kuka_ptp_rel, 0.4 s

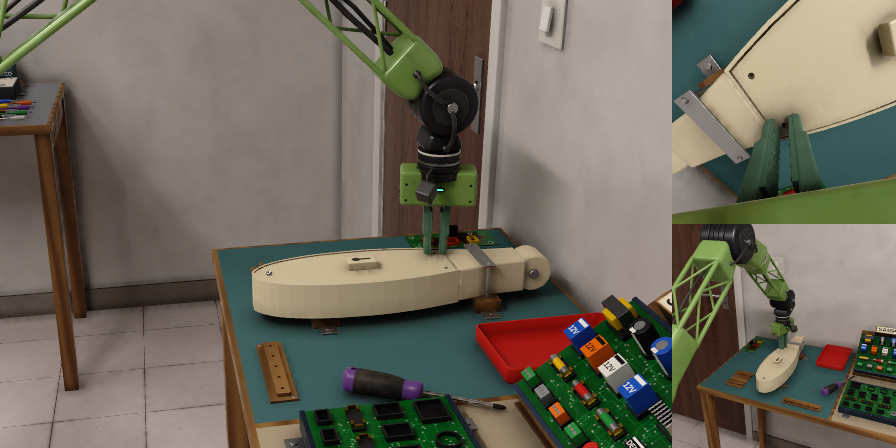R joints 1 49 84 0 47 -76, 979 -9 867, 0 0 -100, -97 25 0, 12. Torso joints 593. Base. Camera 583 -1249 1414, 18 92 -36, 98 -19 0

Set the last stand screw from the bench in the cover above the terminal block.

PTP_REL {A1 0.11, A2 -0.42, A3 0.08, A4 -0.02, A5 0.33, A6 1.90}
